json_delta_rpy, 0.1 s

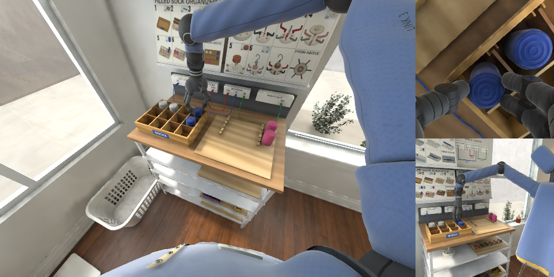R 783 55 101, 0 2 -100, -38 92 2, 38, tips 0 -30 177, 15 30 177, -15 31 178. Camera 137 -3 548, 68 0 -73, 0 -100 0

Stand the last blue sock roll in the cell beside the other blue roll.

{"arm": {"position": {"x": 0.0, "y": 0.2, "z": -3.7}, "grip": 0.15}}
